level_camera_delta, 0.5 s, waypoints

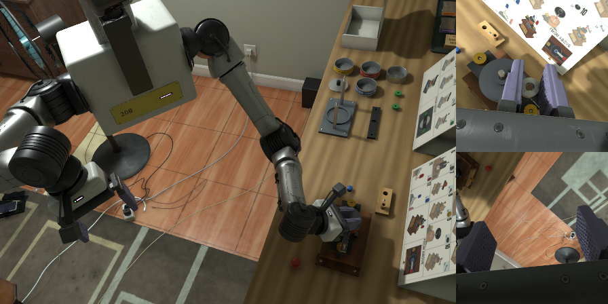R -311 614 361, 25 96 -9, -87 18 -45, 94. L 188 955 503, 83 50 26, 30 0 -95, 21. Camera 1202, -11 78 62, 99 14 0

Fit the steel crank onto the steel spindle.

R500500500 L508506540500498499479
